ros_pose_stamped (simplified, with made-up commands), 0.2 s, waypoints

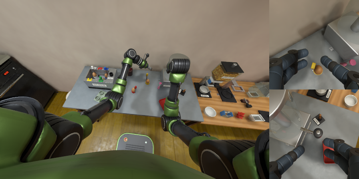R 576 -236 290, 21 -43 -88, -88 -47 2, 36, tips 0 -27 145, 12 26 146, -12 26 147. L 725 -37 219, 52 -42 -75, -62 -78 0, 23, tips 0 21 145, 12 -19 147, -12 -20 147. Base. Camera 103 8 808, 52 7 -85, 12 -99 0
right_pose: {position: {x: 0.5759, y: -0.2358, z: 0.2904}, orientation: {x: 0.831, y: -0.499, z: 0.208, w: 0.135}}
right_gripper: {position: 0.0356}
right_thumb: {thumb_x: 0.0000, thumb_y: -0.0269, thumb_z: 0.1454}
right_index: {index_x: 0.0115, index_y: 0.0256, index_z: 0.1465}
right_middle: {middle_x: -0.0115, middle_y: 0.0259, middle_z: 0.1465}
left_pose: {position: {x: 0.7253, y: -0.0374, z: 0.2188}, orientation: {x: 0.882, y: -0.308, z: 0.337, w: 0.118}}
left_gripper: {position: 0.0234}
left_thumb: {thumb_x: 0.0000, thumb_y: 0.0210, thumb_z: 0.1452}
left_index: {index_x: 0.0115, index_y: -0.0194, index_z: 0.1466}
left_middle: {middle_x: -0.0115, middle_y: -0.0197, middle_z: 0.1468}
base: {forward: 0.0000, left: 0.0000, turn_left: 0.000}

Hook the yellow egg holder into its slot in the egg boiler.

right_pose: {position: {x: 0.5907, y: -0.2240, z: 0.2545}, orientation: {x: 0.844, y: -0.482, z: 0.199, w: 0.123}}
right_thumb: {thumb_x: 0.0000, thumb_y: -0.0272, thumb_z: 0.1454}
right_index: {index_x: 0.0115, index_y: 0.0258, index_z: 0.1464}
right_middle: {middle_x: -0.0115, middle_y: 0.0255, middle_z: 0.1464}
left_pose: {position: {x: 0.7240, y: -0.0379, z: 0.1863}, orientation: {x: 0.858, y: -0.350, z: 0.348, w: 0.144}}
left_gripper: {position: 0.0235}
left_thumb: {thumb_x: 0.0000, thumb_y: 0.0212, thumb_z: 0.1453}
left_index: {index_x: 0.0115, index_y: -0.0197, index_z: 0.1468}
left_middle: {middle_x: -0.0115, middle_y: -0.0195, middle_z: 0.1469}
